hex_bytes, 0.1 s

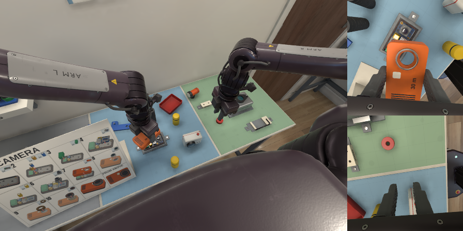R 190 553 361, 0 100 0, 31 0 -95, 25. L -107 557 266, -1 100 -1, 76 -1 -66, 57. Base. Camera 718, 0 84 54, 100 0 0

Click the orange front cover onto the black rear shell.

800800800800800800C4C8277B29187FE7FD97A91B800800800
